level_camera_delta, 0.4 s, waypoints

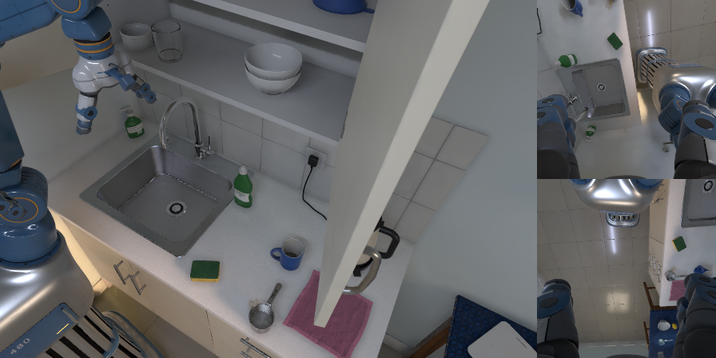R -423 440 272, 0 100 0, 61 0 80, 115, tips 0 -72 116, 15 70 117, -15 70 117. L -279 418 557, 0 100 0, -61 0 -80, 115, tips 0 72 116, 15 -71 117, -15 -71 117. Camera 1112, 4 74 67, 100 -5 0

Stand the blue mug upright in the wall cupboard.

R500537500 L500537500
